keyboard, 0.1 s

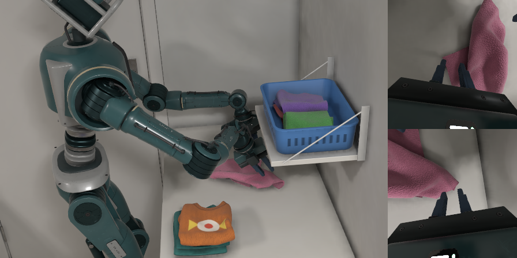R 168 1011 1533, 52 84 14, 85 -51 -7, 26. L 142 1034 1694, 23 95 -20, -72 2 -70, 31. Base. Camera 1845, -4 48 88, 100 8 0

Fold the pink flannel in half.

R> s2 i1 e1 L> d1 s2 q4
